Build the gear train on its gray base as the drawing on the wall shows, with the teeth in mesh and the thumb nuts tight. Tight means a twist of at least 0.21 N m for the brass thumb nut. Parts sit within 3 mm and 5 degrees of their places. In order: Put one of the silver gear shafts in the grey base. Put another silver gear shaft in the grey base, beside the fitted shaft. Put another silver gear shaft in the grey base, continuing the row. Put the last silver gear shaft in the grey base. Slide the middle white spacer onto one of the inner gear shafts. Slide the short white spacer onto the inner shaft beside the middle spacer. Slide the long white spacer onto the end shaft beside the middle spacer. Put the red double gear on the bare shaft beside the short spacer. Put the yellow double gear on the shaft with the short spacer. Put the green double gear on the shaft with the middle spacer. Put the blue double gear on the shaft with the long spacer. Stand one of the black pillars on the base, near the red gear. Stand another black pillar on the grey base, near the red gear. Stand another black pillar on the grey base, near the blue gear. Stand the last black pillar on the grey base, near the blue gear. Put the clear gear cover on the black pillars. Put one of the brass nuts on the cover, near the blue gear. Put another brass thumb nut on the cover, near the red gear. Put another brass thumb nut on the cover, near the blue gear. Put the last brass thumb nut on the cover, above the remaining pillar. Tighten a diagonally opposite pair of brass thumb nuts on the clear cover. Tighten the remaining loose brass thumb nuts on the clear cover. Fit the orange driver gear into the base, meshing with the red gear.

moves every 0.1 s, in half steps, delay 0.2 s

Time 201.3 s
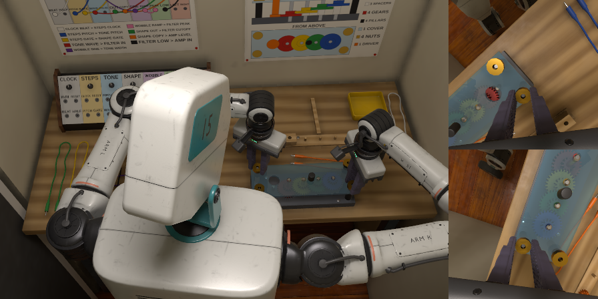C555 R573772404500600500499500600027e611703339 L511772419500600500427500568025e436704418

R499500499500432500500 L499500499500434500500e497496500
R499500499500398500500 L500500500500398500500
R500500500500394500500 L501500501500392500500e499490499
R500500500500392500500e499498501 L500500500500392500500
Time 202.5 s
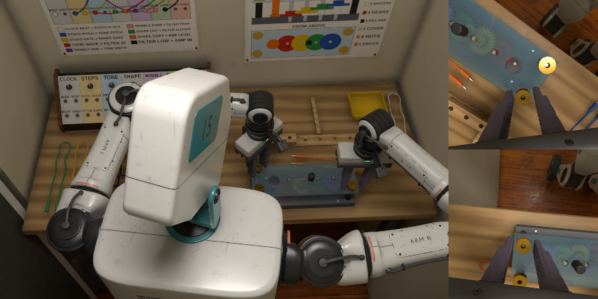C555 R574772404500600500402500482037e611703339 L511772419500600500445500416036e435700418

R500500500500392500500 L500500500500392500500
R500500500500392500500 L500500500500392500500
R500500500500394500500 L500500500500392500500
R500500500500394500500e499496501 L500500500500392500500e503486497
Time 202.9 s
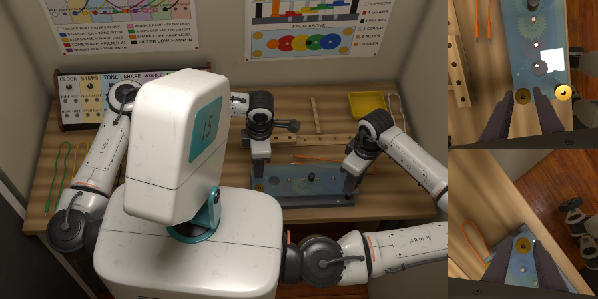C555 R573772404500600500447500415037e611704339 L511772419500600500525500403036e435697418

R500500500500392500500 L500500500500394500500
R500500500500392500500 L500500500499394499500e503486497
R500502500499392499500 L500500500499392499500
R500500500500392500500 L500500500500392500500
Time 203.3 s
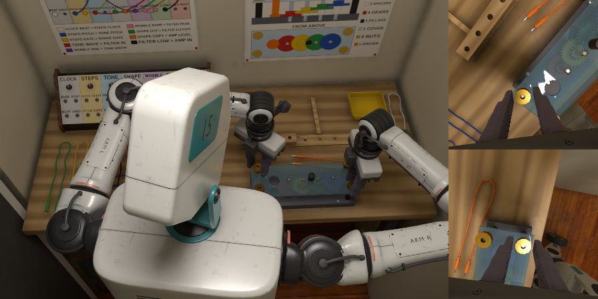C555 R573772404500600500527500404037e611703339 L511772419500600501588500453036e436694417

R500500500500394500463 L500500500499392501464e504480493
R500500500500394500500 L500500500500392500500
R500500500499400499500e499494504 L500498500500400500500
R500500500499438499500 L499500499499440499500
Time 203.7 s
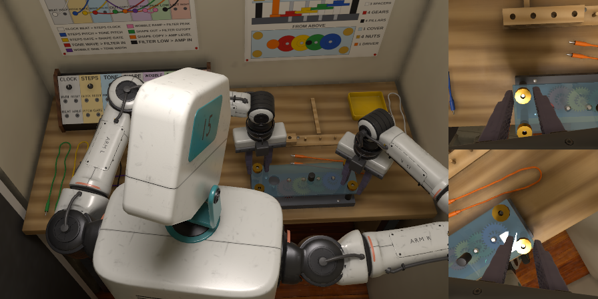C555 R573772404500600500589500455037e611704339 L511772419500600500594500534036e437691416

R500498500500478500500 L500500500499480499500
hold
hold
hold
